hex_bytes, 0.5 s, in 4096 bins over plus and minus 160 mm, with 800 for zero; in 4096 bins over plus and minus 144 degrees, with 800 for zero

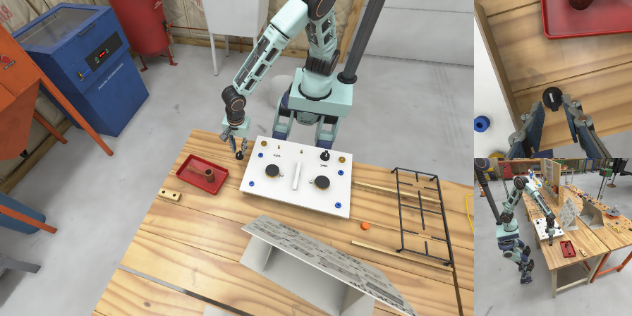R -44 795 590, 0 100 1, -95 0 30, 30. Base. Camera 1717, -5 82 56, 100 6 0

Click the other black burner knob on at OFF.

8037FD906800800800C85800800800
